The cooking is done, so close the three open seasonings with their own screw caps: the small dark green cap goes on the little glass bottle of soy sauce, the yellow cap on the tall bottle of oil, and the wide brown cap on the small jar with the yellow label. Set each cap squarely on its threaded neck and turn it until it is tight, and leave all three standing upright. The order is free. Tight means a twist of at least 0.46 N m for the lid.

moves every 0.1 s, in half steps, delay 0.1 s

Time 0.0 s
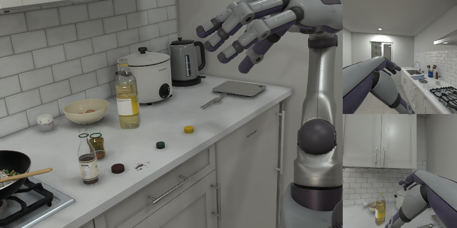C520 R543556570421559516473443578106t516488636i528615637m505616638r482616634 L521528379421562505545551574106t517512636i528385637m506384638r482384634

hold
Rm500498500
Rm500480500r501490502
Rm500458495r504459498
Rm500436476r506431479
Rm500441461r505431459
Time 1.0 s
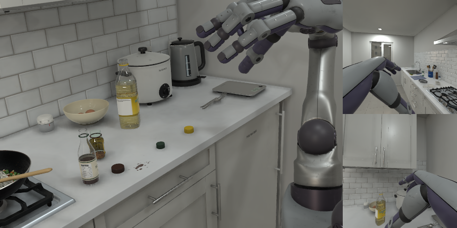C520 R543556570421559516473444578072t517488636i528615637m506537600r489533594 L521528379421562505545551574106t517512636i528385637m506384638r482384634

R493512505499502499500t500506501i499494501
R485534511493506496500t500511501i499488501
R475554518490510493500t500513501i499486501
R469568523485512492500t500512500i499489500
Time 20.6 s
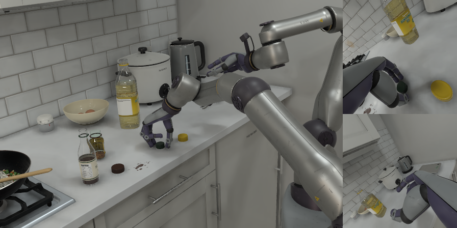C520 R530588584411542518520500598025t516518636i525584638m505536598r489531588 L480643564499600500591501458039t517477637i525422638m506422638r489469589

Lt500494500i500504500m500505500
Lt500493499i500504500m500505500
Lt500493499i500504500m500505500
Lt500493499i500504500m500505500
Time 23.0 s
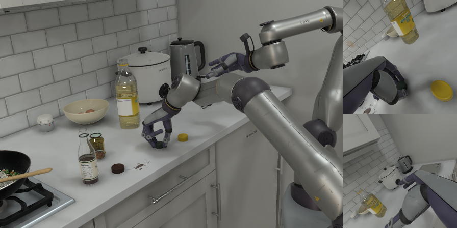C520 R530588584411542518520500598106t517487635i528614637m505615638r483611635 L480643564500600500591501458020t517467636i524430638m505431637r489473571

Rt500510501i499493500m500492500r501492500 L501490499
Ri499494500m500488500r501489500 L501472499
Rt499506500i499494500m500494500r500495500 L501448487500494500500
Ri499495500m500495500r500497500 L501434469500486500500
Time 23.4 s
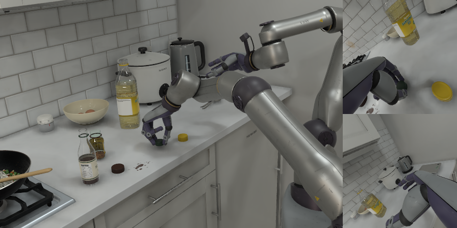C520 R530588584411542518520500598094t517497636i528608638m506606638r483606634 L480639564500600500591500459020t517467636i524430638m506431638r489473571

L503436449500476500500
L507450433499468499500
L508458426499464499500
L506460425500464500500
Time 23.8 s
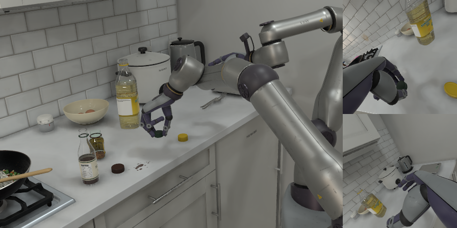C520 R530588584411542518520500598089t516499636i527604638m506604638r483604634 L481627552500600500597500478020t517467636i524430638m505431638r489473571

L506460425497464500500
R499500499 L506458425497464500500
R485506489500496500500 L506458425499464499500
R466516478499492501500 L506460425499464499500
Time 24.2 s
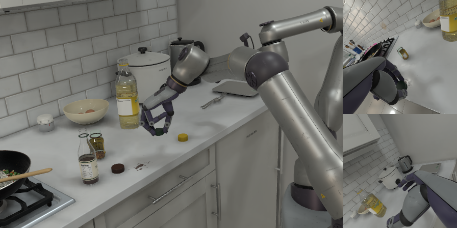C520 R530588584411542518520500598089t516499636i527604638m505604638r483604634 L483618535500600501600500505020t517467636i524430638m506431638r489473571

R447528463499486504500 L505462426499462499500t502468487m500516492
R432534452500482506500 L505460426499464499500
R425538449499480504500 L506460425497464500500
R424540444499478504500 L506458425497464500500
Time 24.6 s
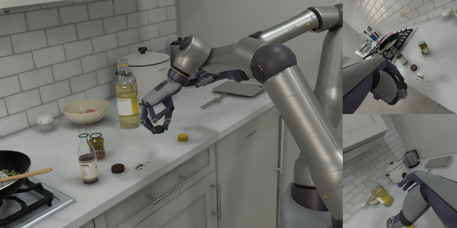C520 R517594575409540508509501600089t516499636i527604638m506604638r483604634 L484609519500600501595500532020t517467636i524430638m506431638r489473571

R424540444499478504500 L506458425499464499500
R422540446499480504500 L505460423499462499500
R425540449499480504500 L506462427499464499500
R424540447499478504500 L505460426499464499500
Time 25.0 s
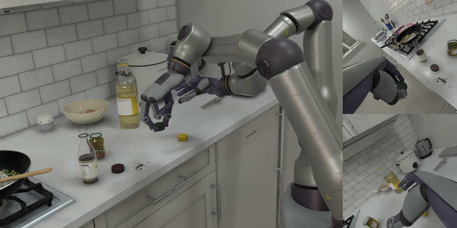C520 R500603563407537493493502600089t516499636i527604638m506604638r483604634 L486600502500600501582500557020t517467636i524430638m505431638r489473571

R427538447499480504500 L506458425499464499500
R424538447499480504500 L506460425499464499500
R424538447500480506500 L506460425499464499500
R421540447500478506500 L503460425499464499500
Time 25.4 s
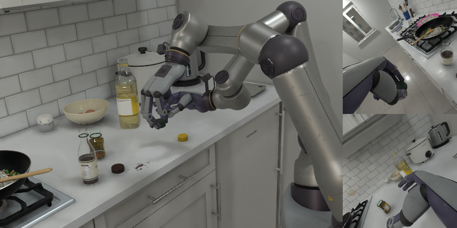C520 R483611550409534478477502597089t516499636i527604638m506604638r483604634 L488591486500600501564500577020t517467636i524430638m506431638r489473571

R425538449499480504500 L503466440499470499500
R425538449499480504500 L502478459499478499500
R422540449499480504500 L500488476497488500500
R421540447499480504500 L501496490
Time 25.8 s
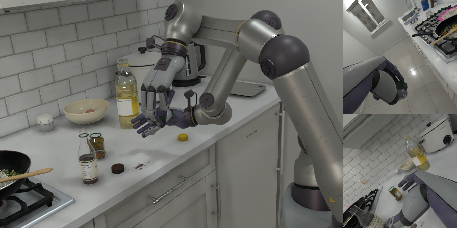C520 R467619538412531463462501592089t516499636i527604638m506604638r483604634 L488585474500600501548499588020t517467636i524430638m506431638r489473571

R421538447499478507500
R422536449499480507500
R437530459499484504500
R456520471500488503500
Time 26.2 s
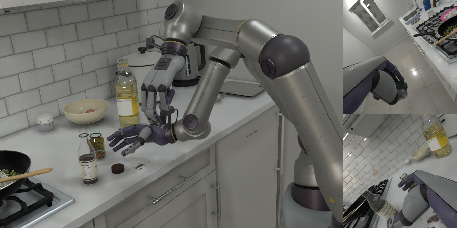C520 R450628526418527450448501585089t516499636i527604638m505604638r483604634 L488585473500600500547500588020t517467636i524430638m505431638r489473571

R477510487
hold
R499498501
hold
hold
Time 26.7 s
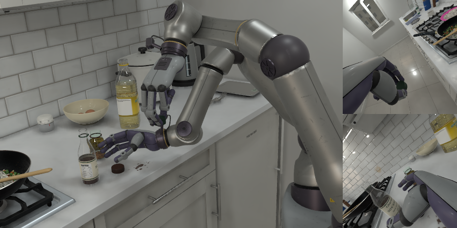C520 R446630523420526447445500583089t516499636i527604638m506604638r483604634 L488585474500600500547500588020t517467636i524430638m506431638r489473571

hold
R486500495t500507500i499494500m500495500r500496500
R473500489
R461502481t500507500i499494500m500495500r500496500
R455502475t500505500i500495500m500495500r500496500
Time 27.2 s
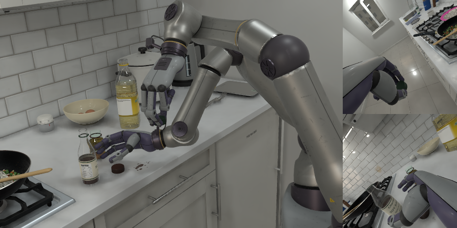C520 R442630521419526447445500583078t516504636i527599638m505599638r484601634 L488585474500600500547500588020t517467636i524430638m506431638r489473571

R452504473t500505500i500497500m500499500r500495500
R456504474t501511500i500494500m500497500
R466504478t500502500i500498500m500499500 Lt501469488m500516493
R478502486t500498500i500500501m500498500r500499500
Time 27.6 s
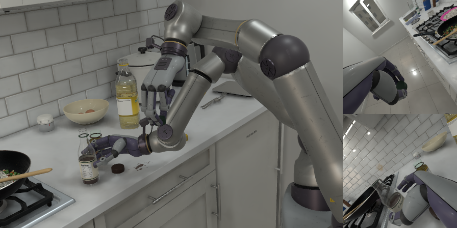C520 R432631515420526447445500583065t517513636i526593638m506596638r484596634 L488585474500600500547500588020t517467636i524430638m506431638r489473571

R488502492i500502500
hold
hold
hold
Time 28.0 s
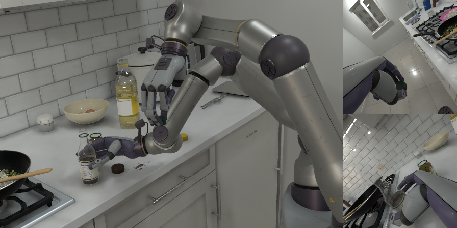C520 R430631514419526447445500583069t516509636i526594638m506595638r484596634 L488585474500600500547500588020t515467636i524430638m506430638r489473571

Rt500506500i499495500m500495500r500495500
hold
Rt500506500i499495500m500495500r500495500
Rt500505500i500495500m500495500r500495500 Lt504469488m500518492
Ri500495500m500495500r500495500
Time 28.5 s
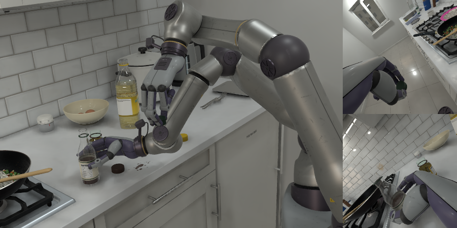C520 R430631514419526447445500583058t517515636i526589638m506590638r485590634 L488585474500600500547500588020t515467636i524430638m506430638r489473571

Rt500504500i500495500m500495500r500495500
Rt500504500i500495500m500495500r500495500
Rt500499500i500495500m500495500r500495500
Ri500495500m500495500r500495500
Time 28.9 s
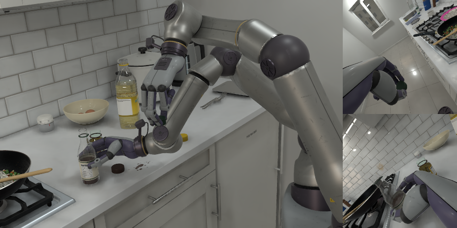C520 R430631514420526447445500583049t517518637i525583638m506583638r485584634 L488585474500600500547500588020t515467636i524430638m505431638r489473571

Rt500498500i500495500m500500499r500495500
Ri500495500m500501500r500494500
Rt500507500i500497500m500498500
Rt501520497i499491498m500493499r500497499
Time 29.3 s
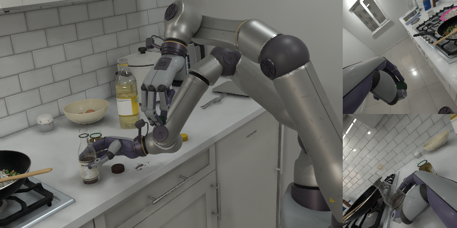C520 R430631514419526447445500583049t516515637i525578638m505583638r486579634 L488585474500600500547500588020t516467636i524430638m506431638r489473571

Rt502533492i499485495m500489497r500495498
Rt503535491i499482495m500490497r500493498
Rt503535491i498480495m500488497r500494499 Lt505469488
hold
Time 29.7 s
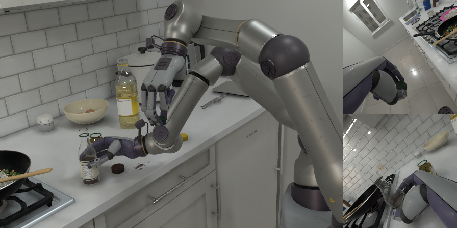C520 R430631514419526447445500583043t517519637i525577638m505580638r486579634 L488585474500600500547500588020t516467636i524430638m505431638r489473571

Rt502535491
hold
R500492500 L500510500500492500500
R500480500 L500528500500476500500
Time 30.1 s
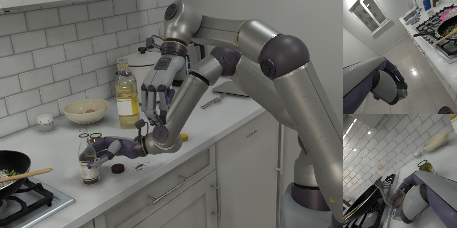C520 R430631514419526447445500583043t517518637i525577638m506579638r486578634 L488585474500600500547500588020t517467637i524430638m506431638r489473571

R508466494 L500532500500474500500
R522458485 L500518500500486500500
R544464469
R563482457500502500500
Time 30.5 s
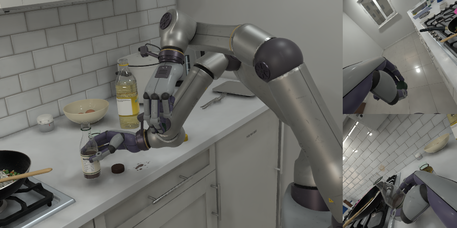C520 R433624512419526447445500583043t516518637i525577638m505579638r486578634 L488590474500600500534500594020t517467637i524430638m505431638r489473571

R575496450
R579500445500504500500
R578498444
R578500444500502500500
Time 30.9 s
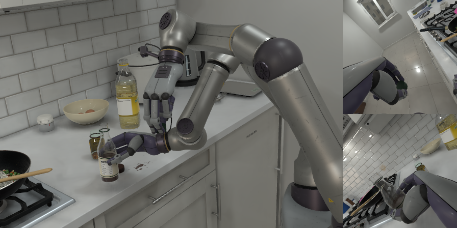C520 R450623501418526449447500585043t516518637i525577638m505579638r486578634 L488590474500600500534500594020t517467637i524430638m505431638r489473571

R578502447500502500500
R579500445499502501500
R578500444499502501500
R578500444500504500500
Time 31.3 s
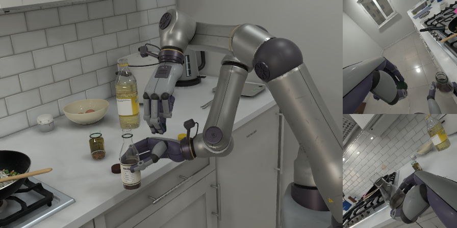C520 R467623489417526450448500586043t516518637i525577638m505579638r486578634 L488590474500600500535500594020t517467637i524430638m506431638r489473571

R579500445 Lt502469488
R578500447500502500500
R568502451500502500500
R550502462
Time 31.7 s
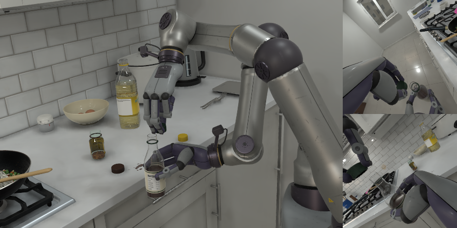C520 R484623478416526452451500587043t516518637i525577638m506579638r486578634 L488590474500600500535500594020t517467637i524430638m506431638r489473571

R530500479
R514500491
R503500497
hold
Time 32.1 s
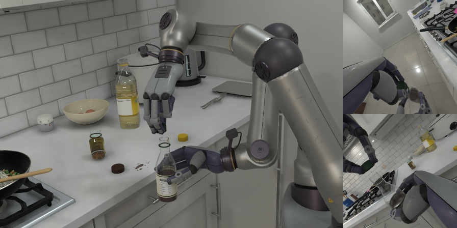C520 R489624474416526453451500587043t516518637i525577638m505579638r486578634 L488590474500600500535500594020t517467637i524430638m506431638r489473571

hold
hold
L504506496
L509512490
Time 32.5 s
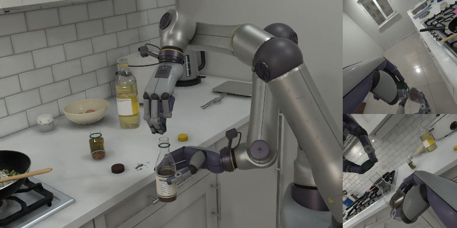C520 R489624474416526452451500587043t516518637i525577638m506579638r486578634 L488590473500600500535500594020t517467637i524430638m506431638r489473571

L509514490
L505512494
L503506497
L501502499
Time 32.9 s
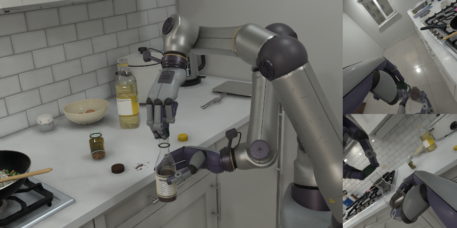C520 R489624474416526452451500587043t516518637i525577638m505579638r486578634 L490593472500600500535500594020t517467637i524430638m506431638r489473571

hold
hold
hold
L500504500
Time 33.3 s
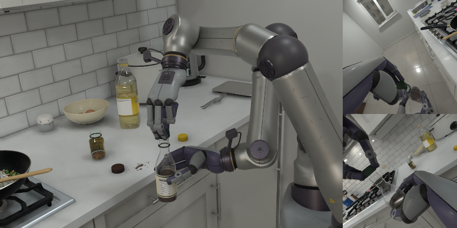C520 R489624474416526452451500587043t516518637i525577638m505579638r486578634 L490593472500600500535500594020t517467637i524430638m505431638r489473571

L500506500t501469488m500517491
L500506500
L500506500
L500506500
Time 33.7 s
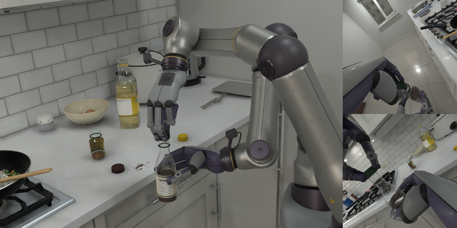C520 R489624474416526452451500587043t516518637i525577638m505579638r486578634 L490594472500600500535500594020t516467636i524430638m506431638r489473571

L500506500
L500506500
L500506500
hold
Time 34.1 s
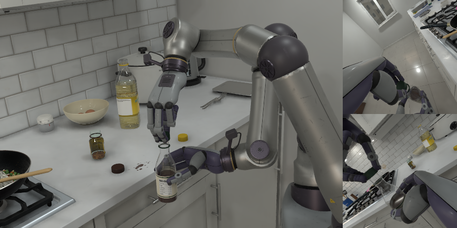C520 R489624474416526452451500587043t516518637i525577638m505579638r486579634 L490595472500600500535500594020t516467636i524430638m506431638r489473571

hold
L500498500
L500494500
L500494500
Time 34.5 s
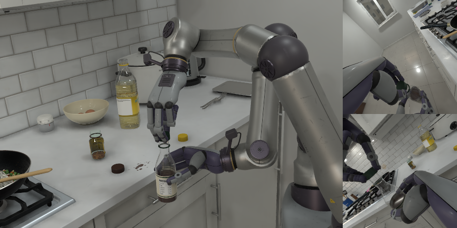C520 R489624474416526452451500587043t516518637i525577638m506579638r486579634 L490594471500600500535500594020t516467636i524430638m505431638r489473571

L500498500499500501500
hold
hold
L500504500
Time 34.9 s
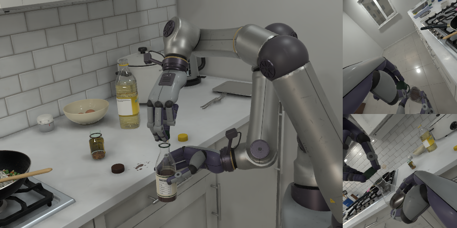C520 R489623474416526452451500587043t516518637i525577638m505579638r486579634 L490594471499600499535501594020t516467636i524430638m505431638r489473571

L500506500
L500506500
Rt504536490i499482494m500489496 L500506500
hold
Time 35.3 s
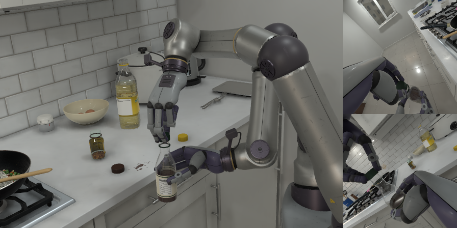C520 R489624474416526452451500587043t516518637i525577638m506579638r486579634 L490595471499600499535501594020t516467636i524430638m506431638r489473571

hold
hold
L500504500
L500506500
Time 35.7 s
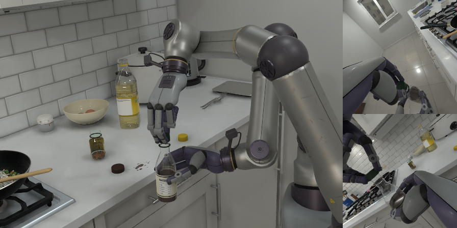C520 R489624474416526452451500587043t516519637i525577638m505579638r486578634 L490596471499600499535501594020t516467636i524430638m506431638r489473571

L500508500
L500506500
L500504500
L500504500500504500500
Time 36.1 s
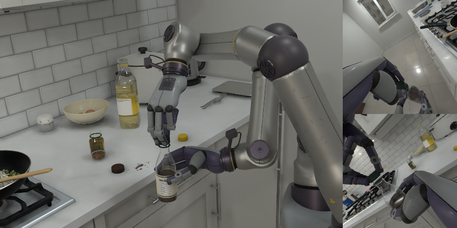C520 R489624474416526453451500587043t516519637i525577638m505579638r486578634 L490597471499600499535501594020t516468637i524431638m505431638r489473571

L500504500500524500500
L501502501501550499500
L503500500501576499500
L503500500501592499500
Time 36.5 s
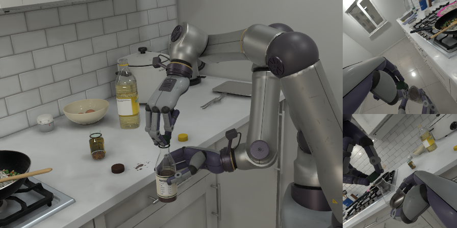C520 R489624474416526453451500587043t516519637i525577638m506579638r486578634 L490597472499600499557501582020t516468637i524431638m506431638r489473571

L503500500500600500500
L501502501501602501500
L503502500503600500500
L503500497501600499500
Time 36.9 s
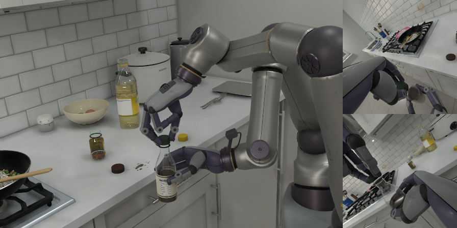C520 R489624474416526452451500587043t516519637i525577638m506579638r486578634 L490597472499600499598501522020t516468637i524431638m506431638r489473571

L501500499501592499500
L501500499501584499500
L500500497501578499500
L500500497501576499500
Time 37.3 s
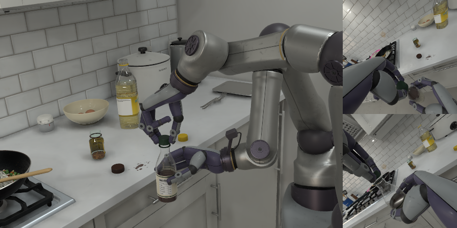C520 R489624474416526452451500587043t516518637i525577638m506579638r486578634 L491598471499600498590500457020t516468637i524431638m506432638r489473571

L500500497501576499500t503469488
L500502497501576499500
L499500499501578499500
L500500500500584497500
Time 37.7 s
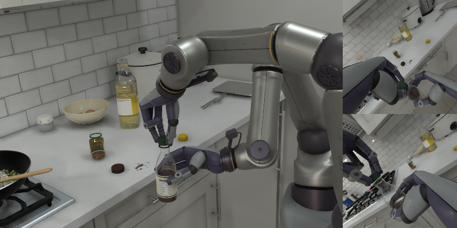C520 R489624474416526453451500587043t516518637i525576638m505579638r486578634 L491598471498600499553500415020t517468637i524430638m506432637r489473571

L500500500499594499500
L499502499499600499500
L499502499500602497500
L499502499500594497500
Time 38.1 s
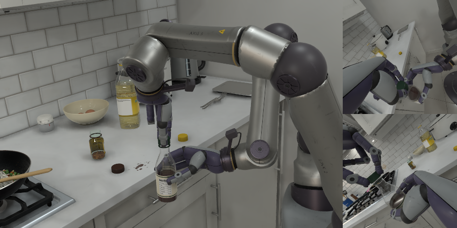C520 R489624474416526453451500587043t516518637i525576638m506579638r486578634 L491598471498600499486499401020t517468637i524430638m506432637r489473571

L499502499500580497500
L499502499499558499500
L499502499499528499500
hold
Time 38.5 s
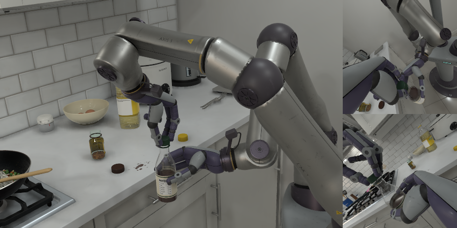C520 R489624474416526453451500587043t516518637i525577638m505579638r486578634 L490598471498600500440499420020t517468637i524430638m505432637r489473571

L501500499499502499500
hold
L500500500
Rt505536490i499483496 Lt500481494i499511497m500510496
